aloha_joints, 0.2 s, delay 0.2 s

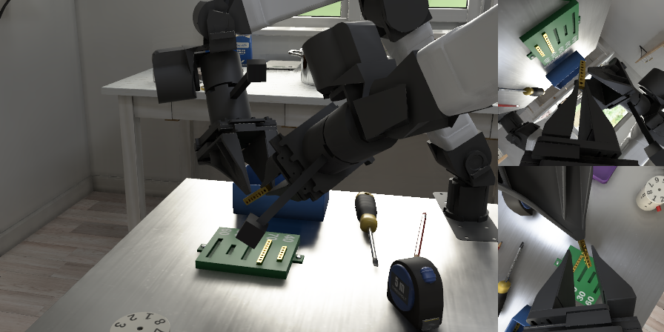R joints 17 31 76 79 56 73, 380 -66 128, -24 50 -83, 85 52 7, 30. L joints 48 -1 127 -4 75 -71, 364 -38 136, 37 -78 -50, 61 -20 77, 8. Camera 320 600 375, 10 -94 -32, -99 -11 0
[0.830, -0.024, 2.209, -0.073, 1.312, -1.233, 0.10, 0.299, 0.534, 1.330, 1.373, 0.986, 1.268, 0.40]

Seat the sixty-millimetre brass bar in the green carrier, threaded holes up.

[0.842, -0.038, 2.306, -0.160, 1.324, -1.717, 0.00, 0.323, 0.534, 1.279, 1.397, 1.054, 1.229, 0.40]
